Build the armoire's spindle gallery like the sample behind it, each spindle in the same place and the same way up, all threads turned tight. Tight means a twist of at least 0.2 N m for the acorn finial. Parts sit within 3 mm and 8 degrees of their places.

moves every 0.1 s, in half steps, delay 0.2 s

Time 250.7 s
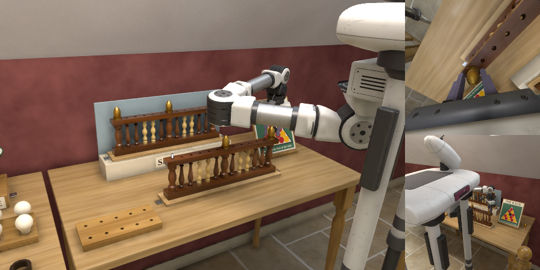C521 R569614553499600500400499503035e515568482

R500500500500370498500
R500500500500370498500e500492498
R500500500500370500500
R500500500500372500500
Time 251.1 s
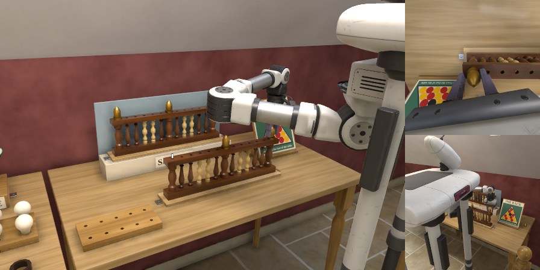C521 R569614553500600500435500424035e515565481

R500500500500372500500
R500500500500370500500
R500500500500370500500
R500500500500372500500
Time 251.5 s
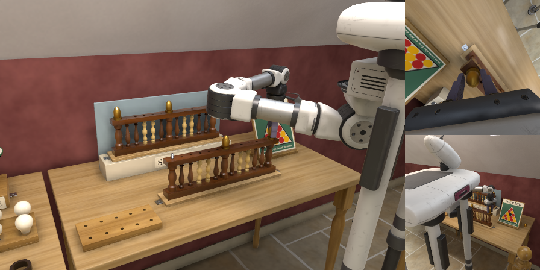C521 R569614553500600500519500402035e515562481

R500500500500372500500
R500500500500370500500e502484498
R500500500500370500500
R498500500500370500500
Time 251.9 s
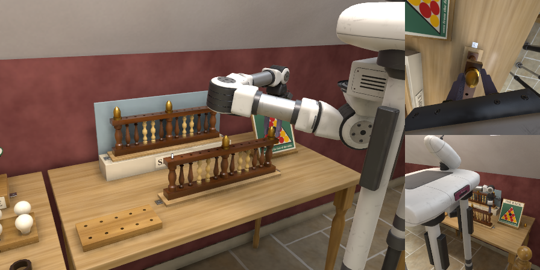C521 R569614553500600500588500453035e515558480

R498498500502372500500
R500500500500372500500
R502500500500372500500
R500500500500370500500e506476501
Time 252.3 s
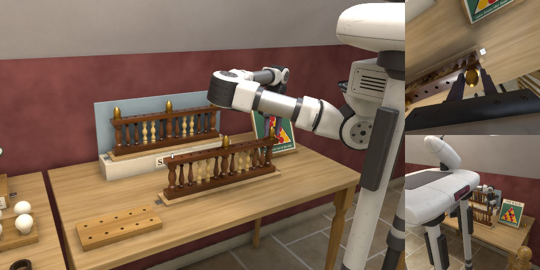C521 R569614553500600501592500540035e516554480

R500500500500370500500
R500500498500398500465
R500500500500446500500
R500500500500484500500
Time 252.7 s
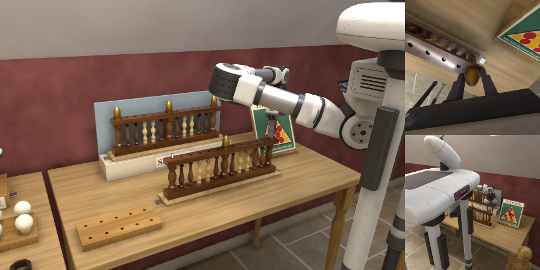C521 R569615553500600500527500596035e517548479

hold
hold
hold
R500500500500526500500
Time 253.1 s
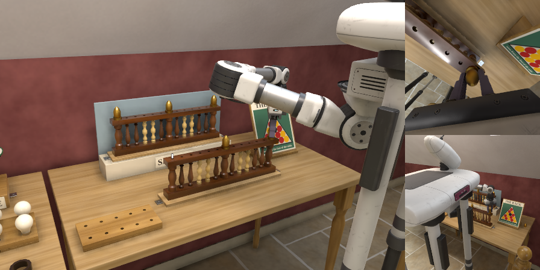C521 R569615553500600500513500599027e517547479

R500500500500574500500
R500500500500612500500
R500500502500628500500e494532503
R502500502500630500500
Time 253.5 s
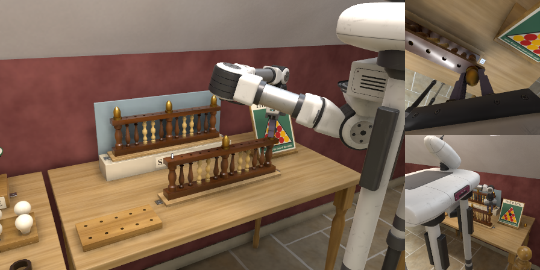C521 R569615553500600500544500590027e517548479

R502500502500630500500
R502500502500628500500
R502500502500628500500
R504500503500630500500e497528506
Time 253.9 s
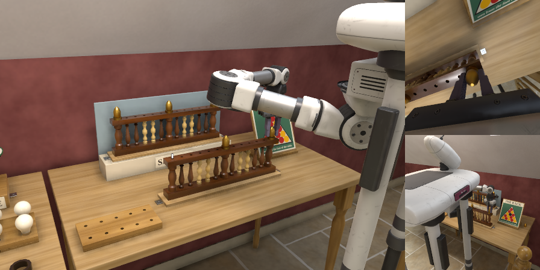C521 R569615553500600500598500522027e515554479

R504500503500630500500
R504500503500630498500
R506500503500630498500
R506500503500630498500
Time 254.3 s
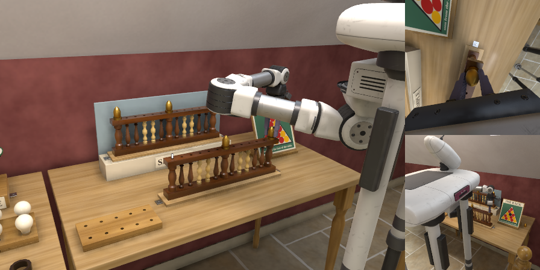C521 R568615553499600500578500438027e515559480

R506500503500630498500
R506500501500630498500e499522504
R506500501500630498500
R506500501498630498500
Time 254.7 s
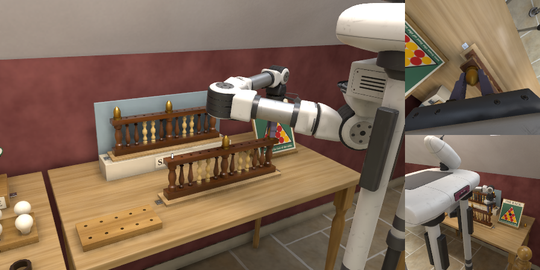C521 R568615553499600500500500400027e515562480

R506500501498630500500
R506500499498630500500e499520504
R506500499500630500500
R506500499498630500500
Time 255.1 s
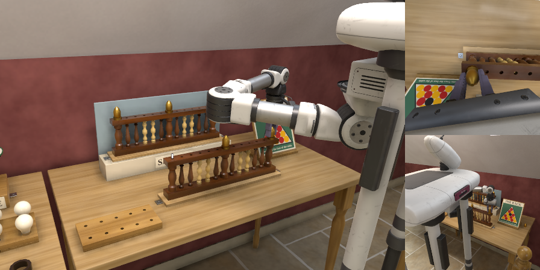C521 R568615553499600500422500437027e515565481

R506500499498630500500
R504500499500602500500
R504500499500554500500
hold
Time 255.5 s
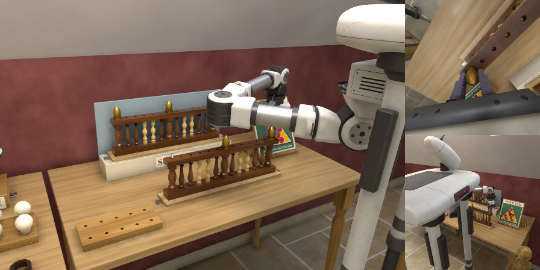C521 R569615553500600500402499521027e515568482

R504500499500502500500
hold
R504500499500500500510
R504500499500500500508
hold
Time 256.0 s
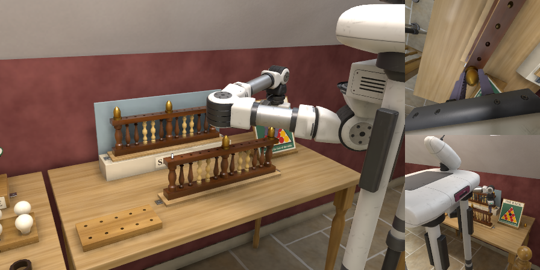C521 R569615553500600501406499534027e515569482

hold
R500500500500492500500
R498500500500450500500
R498500500500404500500
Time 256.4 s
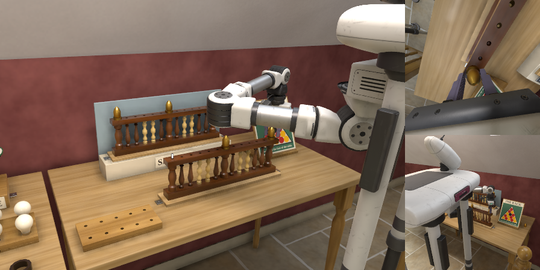C521 R569615553500600501406499534035e515569482

R500500500500376500500e500492500
R500500500500370500500
R500500500500370498500
R500500500500372498500
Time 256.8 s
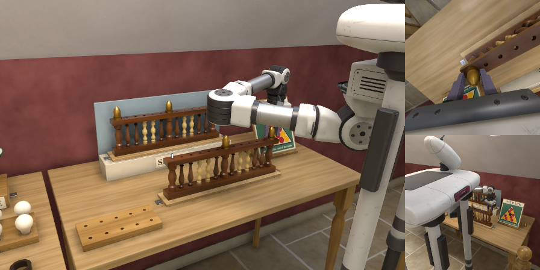C521 R569615553499600500405500470035e515567481

R500500500500372500500
R500500500500370500500
R500500500500370500500e499488496
R500500500500370500500
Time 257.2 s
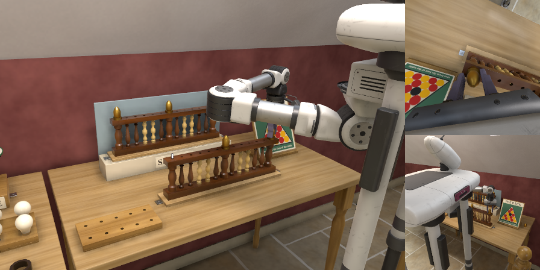C521 R569615553500600500464500407035e515564481

R500500500500372500500
R500500500500372500500
R500498500500372500500
R498500500500370500500
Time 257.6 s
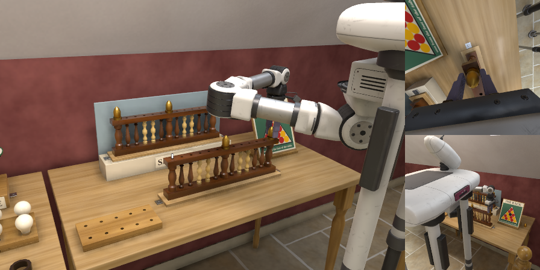C521 R569615553500600500550500413035e515561481

R500500500502370500500e501486496
R500500500502370500500
R500500500500372500500
R500500500500372500500
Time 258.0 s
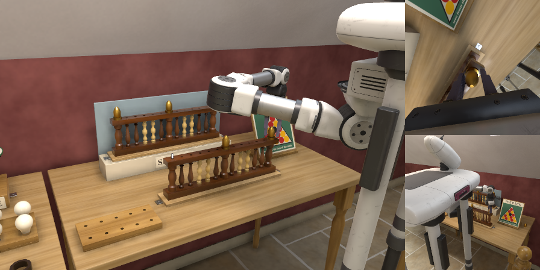C521 R569615553500600501599500485035e515557480

R500500500500370500500
R500500498500370500500
R500500500500370500500
R500500500500380500465
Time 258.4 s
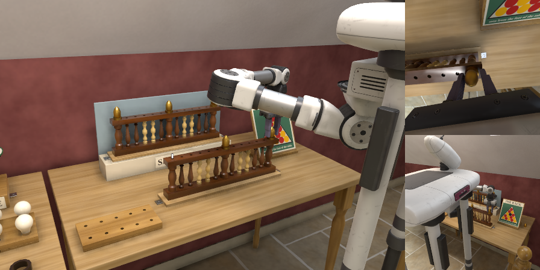C521 R569615553500600500573500568035e516553480

R500500500500422500500
R500498500500466500500
hold
hold
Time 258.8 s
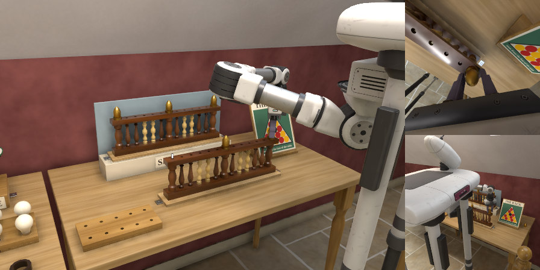C521 R569615553500600500514500599031e517547480

hold
R500500500500510500500
R500500500500552500500
R500500500500596500500
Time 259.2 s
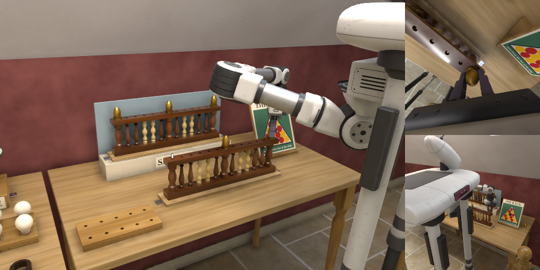C521 R569615553500600500513500599026e517547480

R500500502500622500500e492534501
R500500502500628500500
R502500502500630500500
R502500502500630500500
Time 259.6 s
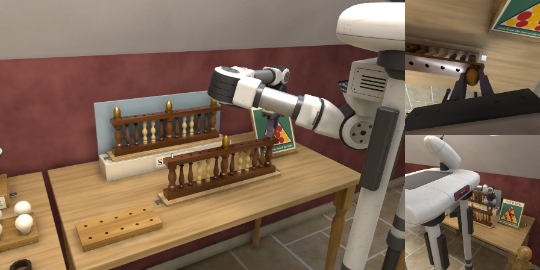C521 R569615553500600500571500571026e516551480

R501500504500630500500
R501500504500630500500
R503500504500630500500e497528506
R503500504500630498500
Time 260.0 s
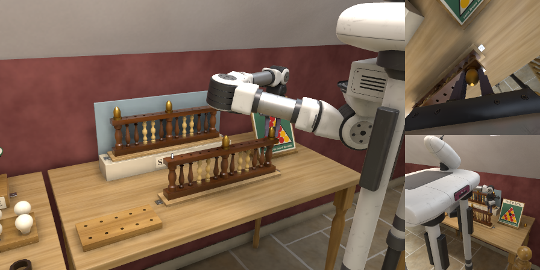C521 R569615553499600500599501489026e515556480

R506500503500630498500
R506500503500630498500
R506500503500630498500
R506500503500630498500
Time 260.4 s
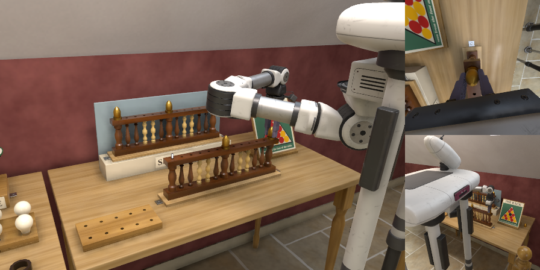C521 R568615553499600500553500415026e515560480

R508500501500630498500e499522504
R508500501500630500500e501526508
R508500501498630500500
R506500499498630500500
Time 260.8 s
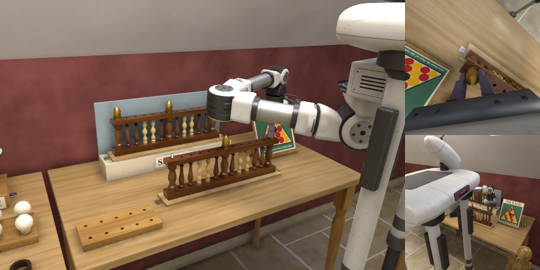C521 R568615553499600501467500406026e514564480

R506500499498630498500
R506500499498630498500
R506500499498630500500
R506500499498620500500e501516506
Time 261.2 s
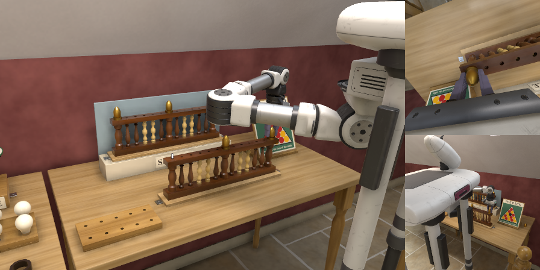C521 R568615553499600501406500467026e514567481

R504500499500580500500
R504500499500534500500
hold
hold
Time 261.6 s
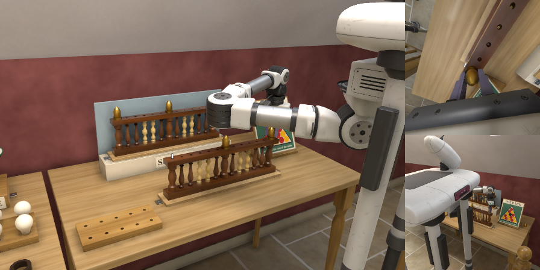C521 R569615553500600501406499534026e515570482

R504500499500500500510
R504500499500500500509
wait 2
R500500500500490500500
R498500500500450500500
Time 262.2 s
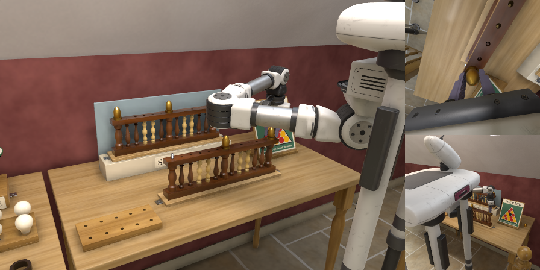C521 R569615553500600501406500535036e515570482

R498500500500404500500
R500500498500378500500
R500500500500372500500
R500500500500370498500
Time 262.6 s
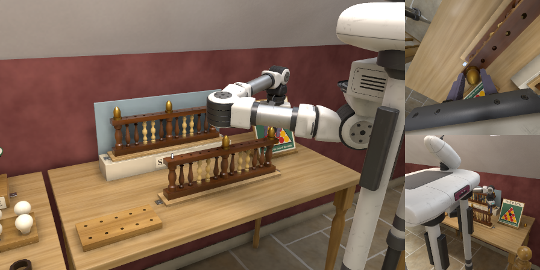C521 R569615553500600501400500503035e515568482

R500500500500370498500
R500500500500370500500
R500500500500370500500
R500500500500370500500e499490496
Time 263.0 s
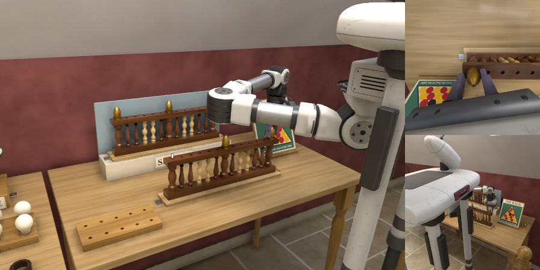C521 R569615553500600500435500424035e515566481

R500500500500372500500
R500500500500372500500
R500500500500372500500
R500500500500370500500
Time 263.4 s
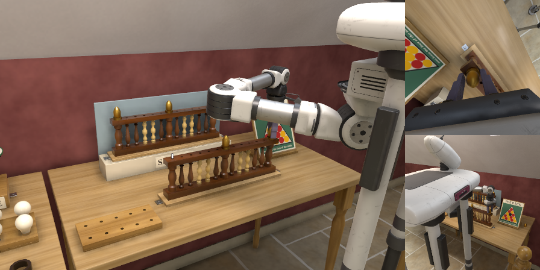C521 R569615553500600500519500402035e515563481

R500500500500370500500
R500500500502370500500
R500500500502372500500e501482494
R500500500500372500500
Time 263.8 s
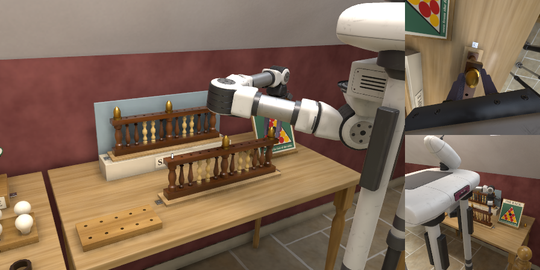C521 R569615553500600500589500453035e515558481

R500500500500370500500
R500498500500370500500
R500498498500372500500e503480496
R500500500500372500500
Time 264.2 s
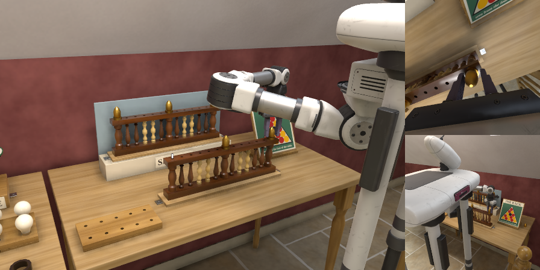C521 R569615553500600500592500540035e516554480

R498502500500378500465
R500500500500420500500
R500500500500466500500
hold
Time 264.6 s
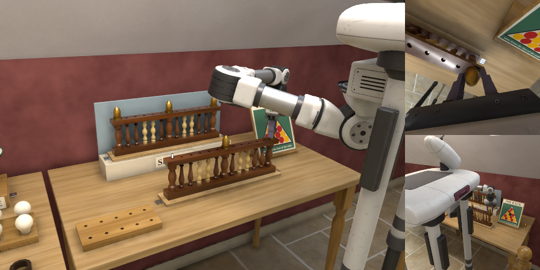C521 R569615553500600500528500596035e517549480

hold
hold
R500500500502510500500
R500500500500550500500
